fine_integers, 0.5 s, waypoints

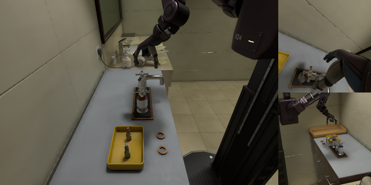R 439 -76 1094, 0 0 -100, 86 -51 0, 70, tips 13 -2 104, 20 80 105, 5 81 105, -9 34 56, -18 32 50. Base. Camera 504 477 1321, -5 -84 -54, -100 8 -3
43860,-7622,109411,27301,15525,60,6966,1274,-176,10445,1955,8045,10514,517,8056,10501,-853,3352,5570,-1795,3246,5020,0,0,0

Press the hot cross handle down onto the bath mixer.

done
